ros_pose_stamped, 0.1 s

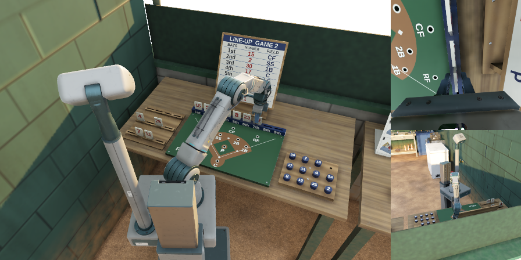R 569 -368 881, 0 0 -100, 93 -37 0, 26. Base. Camera -600 -130 1990, 70 7 -71, 4 -100 -5
pose: {position: {x: 0.5690, y: -0.3681, z: 0.8813}, orientation: {x: -0.828, y: -0.561, z: -0.001, w: 0.000}}
gripper: {position: 0.0260}
base: {forward: 0.0000, left: 0.0000, turn_left: 0.000}

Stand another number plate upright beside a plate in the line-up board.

pose: {position: {x: 0.5688, y: -0.3652, z: 0.9157}, orientation: {x: -0.828, y: -0.561, z: -0.002, w: 0.000}}
